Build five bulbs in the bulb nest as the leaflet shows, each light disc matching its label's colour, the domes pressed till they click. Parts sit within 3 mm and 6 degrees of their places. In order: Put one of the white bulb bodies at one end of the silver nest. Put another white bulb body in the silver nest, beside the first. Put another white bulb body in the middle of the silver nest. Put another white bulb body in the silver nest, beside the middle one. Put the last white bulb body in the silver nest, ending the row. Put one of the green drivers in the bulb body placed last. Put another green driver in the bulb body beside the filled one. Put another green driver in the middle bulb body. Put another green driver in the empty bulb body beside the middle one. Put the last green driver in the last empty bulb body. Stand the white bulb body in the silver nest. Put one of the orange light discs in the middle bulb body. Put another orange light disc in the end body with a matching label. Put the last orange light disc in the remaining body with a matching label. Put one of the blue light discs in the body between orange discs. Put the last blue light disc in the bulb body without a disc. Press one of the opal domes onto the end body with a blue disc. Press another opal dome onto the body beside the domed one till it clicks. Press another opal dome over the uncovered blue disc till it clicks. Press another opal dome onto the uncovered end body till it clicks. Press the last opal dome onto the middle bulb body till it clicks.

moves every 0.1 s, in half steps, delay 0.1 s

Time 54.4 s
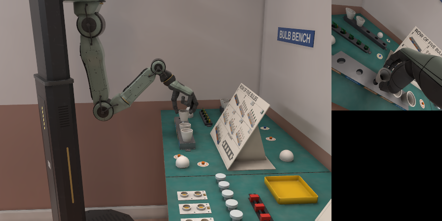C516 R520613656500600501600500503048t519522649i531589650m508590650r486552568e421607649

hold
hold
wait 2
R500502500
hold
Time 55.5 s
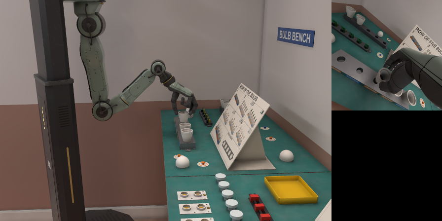C516 R520615656500600500600500503048t519522649i531589650m508590650r486552568e420607649

R498532499
R500526500
R500518500
R500510500
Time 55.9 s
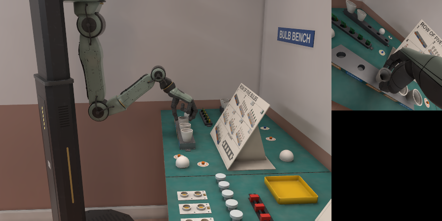C516 R520622656500600500600500503049t519522649i531589650m508590650r486552568e416607649

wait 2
Rt501509499i500495499m499496499
Rt500503500i500498500m500499500
Rt500499500i500501500m500501500
hold
Rt500499500i500501500m500501500
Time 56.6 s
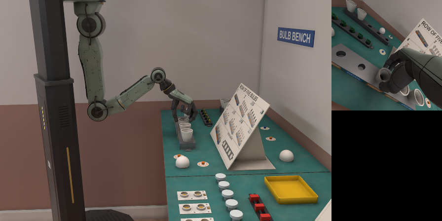C516 R520623656500600500600500503052t519520649i531591650m508591650r486552568e415607649

Ri500501500m500501500
Rt500497500i500503500m500503500
Rt500493500i500507500m500506500r500499503
Rt500494500r500499506
Rr500499506
Rt501499500r500499507
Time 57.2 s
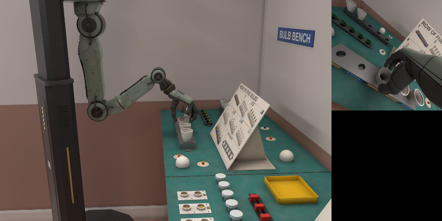C516 R520623656500600500600500503064t519514649i531597650m508597650r486550572e415607649

Rr500499506
Rr500498505
hold
hold
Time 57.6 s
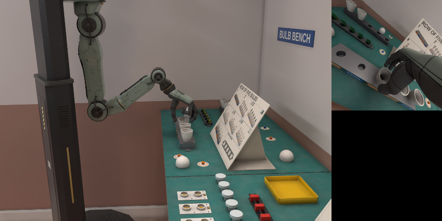C516 R520623656500600500600500503065t520514649i531598650m508598650r486549579e415607649

R501476503t500497500i500504500m500504500
R507454509
R530460534
R555478560
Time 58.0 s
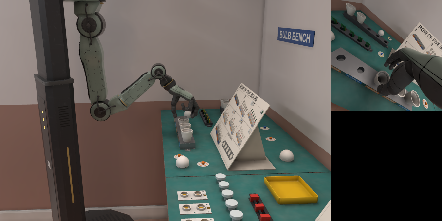C516 R521617658500600500600500503070t519512649i531601650m508601650r486548579e418607649

R568488573
R571492576
R568494577
R566494576
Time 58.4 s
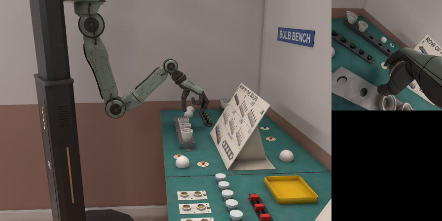C516 R536614674499600500600501503071t519511649i531602650m508602650r486548579e434605653

R569494575
R569496575
R569496575
R569496575
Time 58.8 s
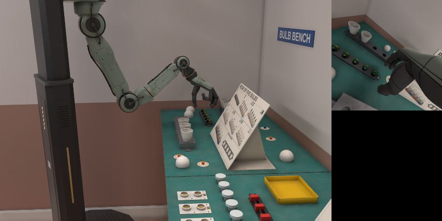C516 R551613690499600500600501503071t519511649i531602650m508602650r486548579e450600661

R569494575
R569494575
R569496575
R569496575
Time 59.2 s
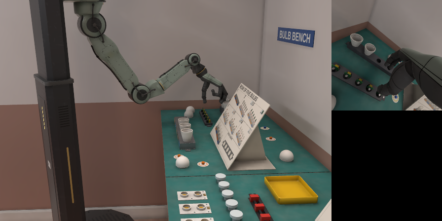C516 R567612707499600500600501503071t519511649i531602650m508602650r486548579e464592670

R571494576
R569494575
R565496569
R560496564
